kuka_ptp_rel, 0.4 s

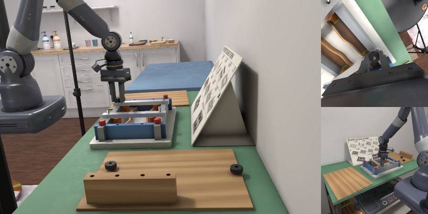R joints -7 32 106 0 42 117, 431 43 95, -1 0 -100, -94 34 1, 28. Torso joints 509. Base. Camera 723 -1046 379, -11 95 -28, 99 9 -7

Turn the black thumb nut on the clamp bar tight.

PTP_REL {A1 -0.05, A2 0.01, A3 -0.01, A4 -0.06, A5 -0.04, A6 1.41}
GRIP(41.5)
